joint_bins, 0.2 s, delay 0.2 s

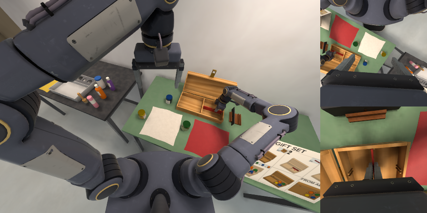R joints 51 61 42 69 -63 64 -65, 525 -466 47, -1 -1 -100, -92 38 0, 4. L joints -53 17 0 71 -13 108 51, 309 4 540, 0 0 -100, 0 100 0, 110. Torso joints 586. Base. Head 0 55. Camera 45 -2 789, 57 0 -82, 0 -100 0

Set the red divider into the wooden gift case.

128 128 128 127 128 128 128 39 128 128 128 128 128 128 128 255 128 128 128 128 128 128
